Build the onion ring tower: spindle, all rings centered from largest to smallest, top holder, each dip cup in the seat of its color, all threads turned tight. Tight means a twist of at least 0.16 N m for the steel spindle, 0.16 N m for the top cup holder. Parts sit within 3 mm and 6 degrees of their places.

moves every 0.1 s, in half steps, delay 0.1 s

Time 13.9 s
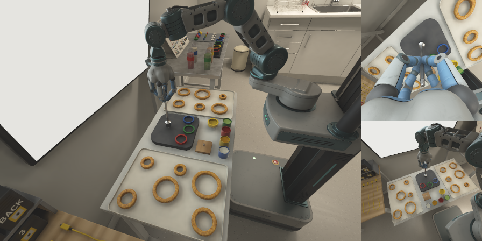C542 R474605405500600500599500488003t500491656i511500657m500513657r489500657e544526419

R502508501500524500500i464501471r536501471
R502508501500564500500i464501470r536501470
R500508500501596498500i464501470r536501470
R498504499500608500500i464501470r536501470
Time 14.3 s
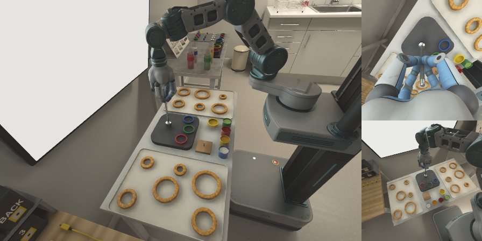C542 R474606405500600500592500460003t500491656i511500657m500513657r489500657e544526419

R500498500500608500500i464501470r536501470
R502496501500608500500i464501470r536501470
R500498500500608500500i464501470r536501470
R500498500500608500500i464501470r536501470
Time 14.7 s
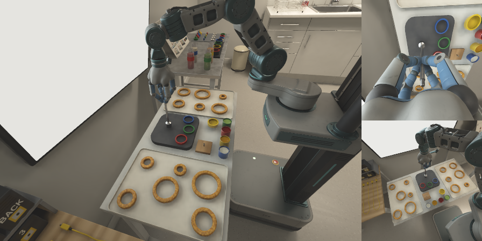C542 R474606405500600500536500407003t500491656i511500657m500513657r489500657e544525418

R502498501500608500500i464501470r536501470
R500498500500608500500i464502470r536502470
R500498500501608498500i464502470r536502470
R500498500501608498500i464502470r536502470
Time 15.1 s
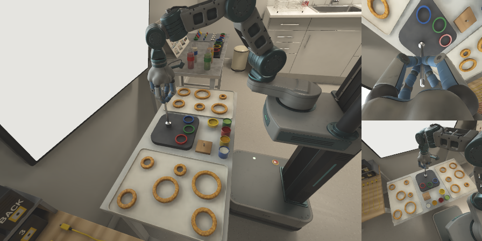C542 R474606405500600500460500408003t500491656i511500657m500513657r489500657e544523416

R500498500500608500500i464502470r536502470e501498498
R502498501500608500500i464502470r536502470
R501498503500608500500i464502470r536502470
R500498500500608500500t500521487i464502470r536502470
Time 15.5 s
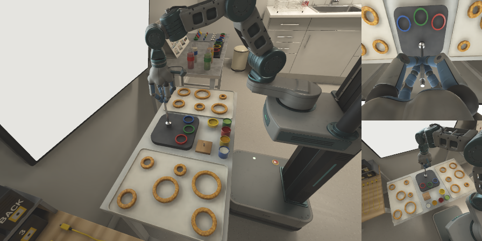C542 R474606405500600500407500464003t500491656i511500657m500513657r489500657e543523415

R501498498500608500500i464502470r536502470
R502498501500608500500i464502470r536502470
R500498500500608500500i464502470r536502470
R499498497500608500500i464502470r536502470
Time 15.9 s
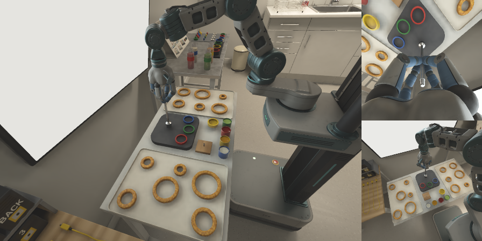C542 R474606405500600500409500540003t500490657i511500657m500513657r489500657e543521413

R500498500500608500500i464502470m499463471r536502470
R502498501500608500500i464502470m499463471r536502470
R502498501500608500500i464502470m499463471r536502470
R500498500500608500500i464502470m499463471r536502470e501498496
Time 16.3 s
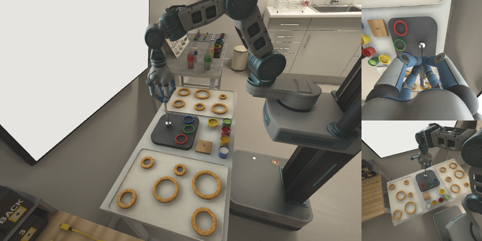C542 R474606405500600500464500593003t500490657i511500657m500513657r489500657e543520411

R500498500500608500500i464502470m499463471r536502470
R500498500500608500500i464502470m499463471r536502470
R501498498500608500500i464502470m499463471r536502470
R501498498502608501500i464502470m499463471r536502470
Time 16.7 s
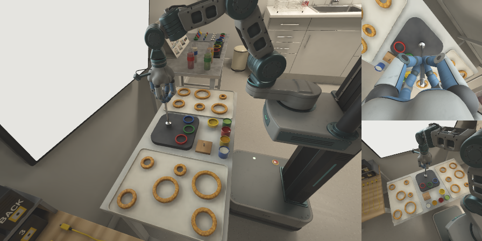C542 R474606405500600499541500591003t500490657i511500657m500513657r489500657e543520410

R501498503502608501500i464502470m499463471r536502470
R500498500500608500500i464502470m499463471r536502470
R500498500500584500500i464502470m499463471r536502470
R500498500500542500500i464502470m499463471r536502470
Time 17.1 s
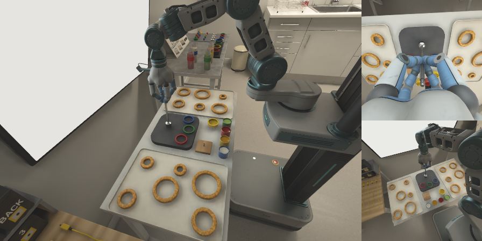C542 R474606405500600500593500537003t500490657i511500657m500513657r489500657e543519407

R500498500500512500500i464502470m499463471r536502470
Ri464502470m499463471r536502470
Ri464502470m499463471r536502470
R500500500500500500500t500516491i471502479m499471480r529502479
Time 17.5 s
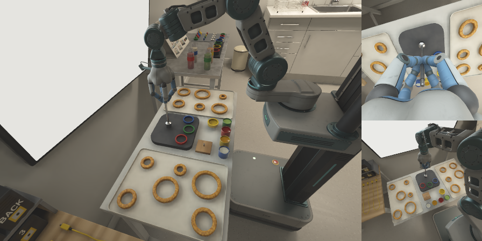C542 R474606405500600500596500527003t500490657i511500657m500513657r489500657e543519406

Rt500506497i489501494m500489494r511501494
Rt500499500i501500500m500501500r499500500
Rt500497500i503500500m500503500r497500500
Rt500495499i504500499m500505499r496500499
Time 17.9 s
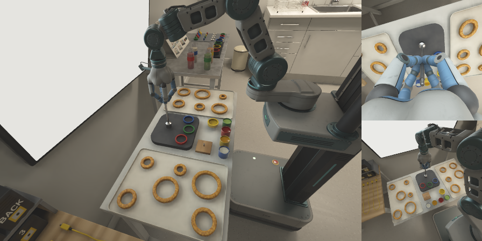C542 R474607405500600500596500527007t500488657i513500658m500515658r487500658e543519406

R502498501t500492499i506500499m500507499r494500499
Rt500494500m500504500r495500500
Ri503500501m500501501
R500500500500492500500t500499501
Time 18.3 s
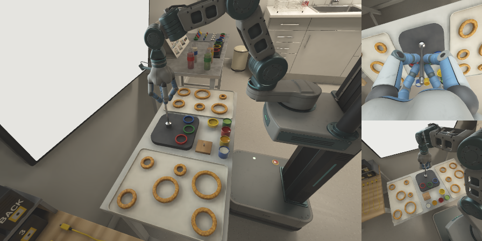C542 R474606405500600500596500527020t500481657i519500657m500520657r481500657e543519406

R500500500500456500500
R500500500500416500500
R500500500500394500500
R500500500500390500500
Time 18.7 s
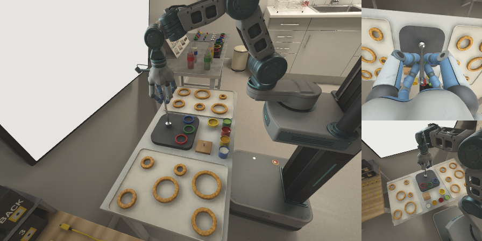C542 R474606405500600500578500563020t500480657i519500658m500519658r481500657e543519407

R500500500500388500500
R502500501500388500500e501504520
R500500500500390500500
R499500502498390499500
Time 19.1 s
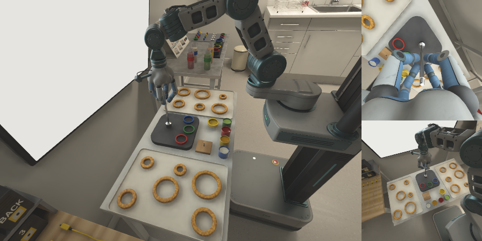C542 R475606405500600501508499600020t500480657i519500658m500519658r481500657e543520409

R500500500498388499500
R502500501500388500500
R502500501500390500500
R500500500500390500500
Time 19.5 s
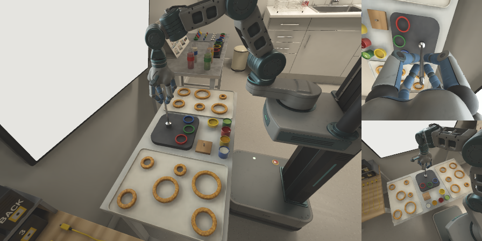C542 R475606405500600500434500575020t500480657i519500658m500519658r481500657e543521412

R498500499500390500500
R500498500500390500500
R500500500500390500500
R500500500500390500500
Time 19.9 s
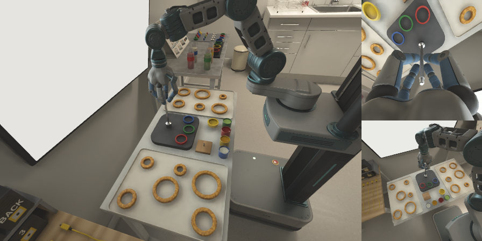C542 R474606405500600500400500505020t500480657i519500658m500519658r481500657e543521414

R500500500500390500500
R500500500500388500500
R500500500500388500500
R500500500500390500500
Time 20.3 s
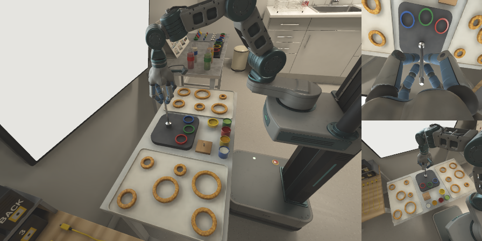C542 R474606405500600500428500431020t500480657i519500658m500519658r481500657e544522415

R500500500500390500500
R500500500500390500500e500512511
R500500500500390500500
R502500501500390500500
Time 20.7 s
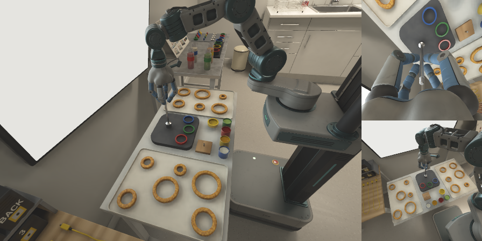C542 R474606405500600500499500400020t500480657i519500658m500519658r481500657e543524417

R500500500500388500500
R500500500500396500500
R500498500500434500500
hold
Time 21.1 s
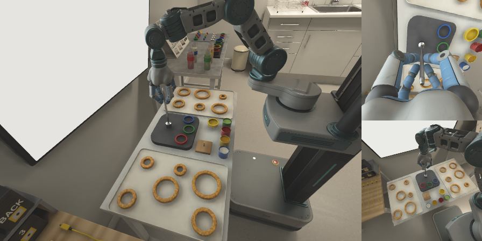C542 R474606405501600500568499427020t500480657i519500658m500519658r481500657e543525418

hold
Rt500505500i494500500m500495500r504500501
hold
Rt500505500i494500500m500494500r505500500
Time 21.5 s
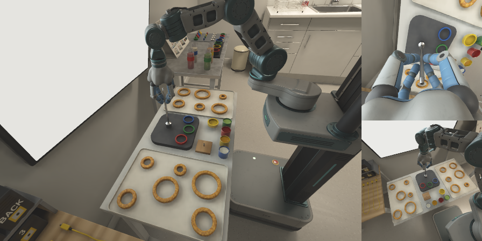C542 R474606405501600500571499430015t500483658i516500658m500517658r482500658e543526418

Rt500505500i494500500m500494500r506500500
Rt500505500i499500500m500494500r506500500
Rt500501500m500499500r506500500
R500502500500498500500t500506496i489500494m500490494r509500495
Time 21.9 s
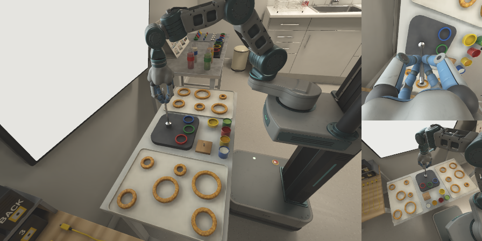C542 R474606405500600500571500429007t500487658i514500659m500513659r487500659e543525418

Rt500515491i474500485m500477485r522500486
R500502500500508500500t500519488i469500480m500471480r527500480
R500500500500546500500
R500500500500586500500i471500481
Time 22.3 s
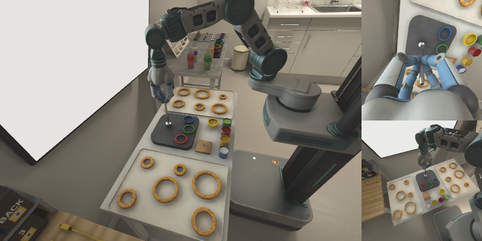C542 R474606405500600500567499426004t500489657i512500658m500511657r489500657e543525418

R500500500500606500500t500518489i470500479m500471480r528500480
R500500500500610500500t500521487i466500476m500468477r531500477
R500500500500612500500t500523485i463500472m500465473r534500473
R500498500500612500500t500524484i462500470m500464471r536500471
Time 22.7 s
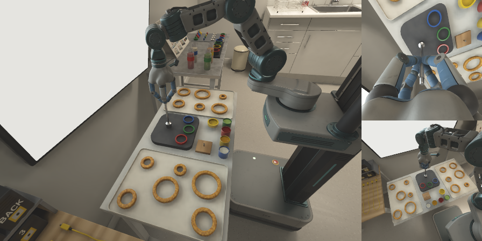C542 R474606405500600500498500400003t500489657i511500658m500511657r489500657e543524417

R500498500500610500500
R500498500500610500500e499498497
R500498500500612500500
R500498500500612500500
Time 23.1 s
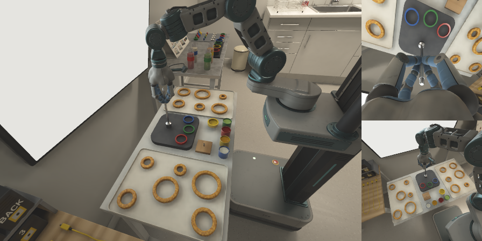C542 R474607405500600500427500432003t500489657i511500658m500511657r489500657e544523416

R500498500501612498500
R500498500500612500500
R500500500500610500500
R500500500500610500500
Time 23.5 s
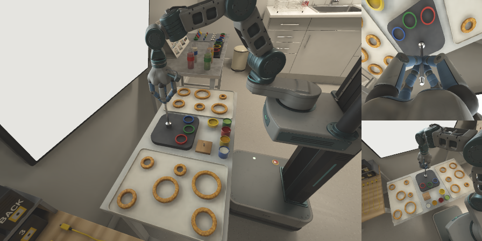C542 R474607405500600500400500507003t500489657i511500658m500511657r489500657e543522414

R500498500500612500500
R500498500500612500500
R500498500500612500500
R500498500500610500500e499498496
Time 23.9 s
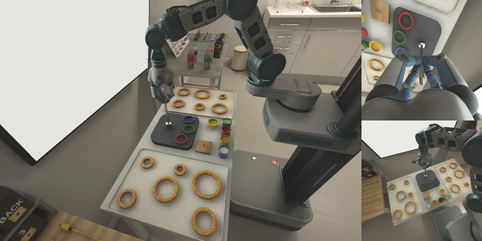C542 R474607405500600500436500577003t500489657i511500658m500511657r489500657e543521412

R500498500500610500500
R500498500500612500500
R500500500500612500500
R500498500500612500500
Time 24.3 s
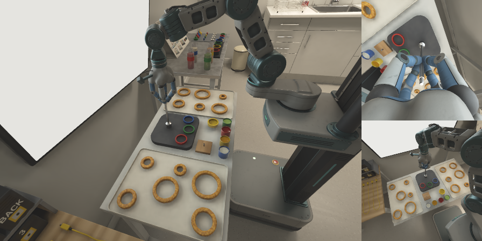C542 R475607405500600500511500599003t500489656i511500658m500511657r489500657e543520410

R500498500500610500500
R500500500500610500500
R500498500500612500500
R500498500500604500500
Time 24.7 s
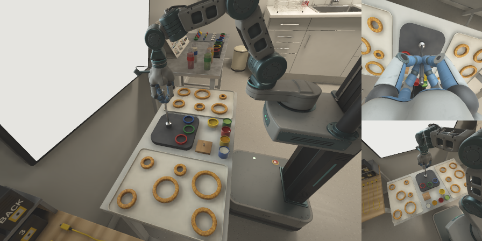C542 R475607405500600500579500561003t500489656i511500658m500511657r489500657e543519408

R500498500500566500500
R500498500500526500500
hold
hold
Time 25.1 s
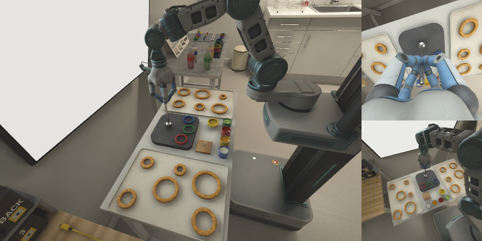C542 R475607405500600500597500525003t500489656i511500658m500511657r489500657e543519406

Rt500518489i470500479m501471480r529500479
Rt500506496i489500494m500490494r510500494
Rt500499500i501500500m500501500r499500500
Rt500497500i503500500m500503500r497500500
Rt500495500i505500500m500504500r496500500
Rt500493500i507500499m500507499r493500499
Rt500496501
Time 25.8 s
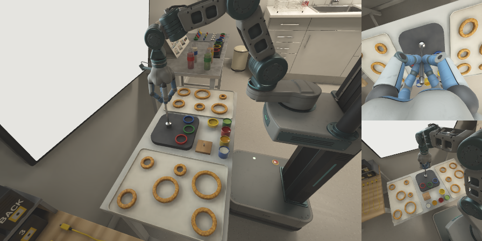C542 R474606405500600500597500525011t500485657i515500658m500514658r486500658e543519406

Ri503500500m500503500r497500500
R500500500500492500500
R500500500500456500500
R500500500500416500500e498502516
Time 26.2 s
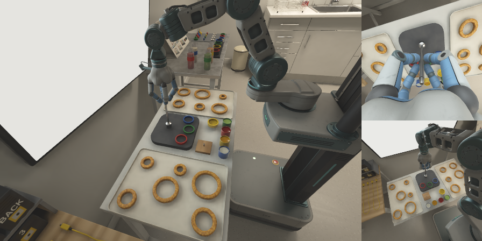C542 R474606405500600500596500527020t500481658i520500658m500520657r480500657e543519406

R500500500500394500500
R499500502500388500500
R500500500500388500500
R500500500500390500500
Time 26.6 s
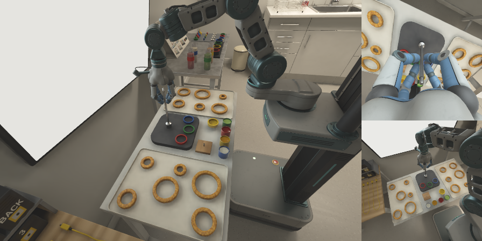C542 R474606405500600500557500582020t500481658i520500658m500519657r481500657e543520409

R502500501500390500500
R500500500500388500500
R500500500498388499500
R500500500498390499500
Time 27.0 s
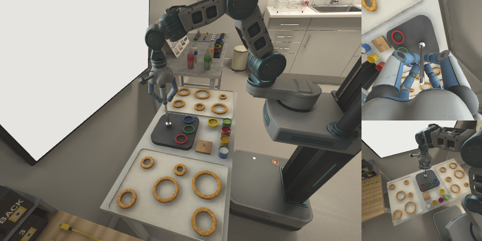C542 R474607405500600500479500598020t500481658i520500658m500519657r481500657e543520411

R500500500500390500500
R500500500500388500500
R500500500500388500500
R499500502500390500500
